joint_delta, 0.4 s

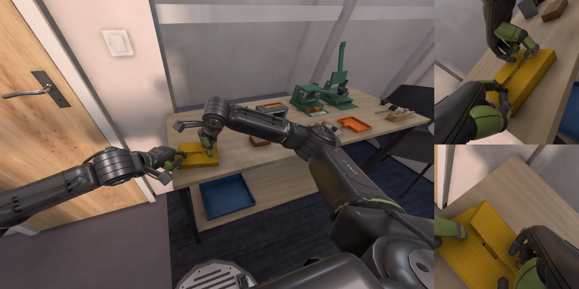R joints 76 32 -68 106 57 -94 62, 494 -92 834, -17 -1 -99, 98 8 -17, 22, tips 17 21 106, 17 73 107, 6 43 74, -10 40 66, -21 39 60. L joints 75 42 -78 125 45 -66 52, 449 40 826, 15 -10 -98, -81 56 -18, 0, tips 33 -78 94, 29 -109 121, 6 -40 64, -10 -38 58, -22 -37 55. Torso joints 267. Base. Camera 102 -23 1242, 71 -20 -68, -27 -96 0

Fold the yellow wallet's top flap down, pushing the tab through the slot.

R500500500499500500500501t500500500i499500500m500500500r500500500l500500500 L500497499493502501496501t500500500i499503501m500500500r500500500l500500501 B500500500
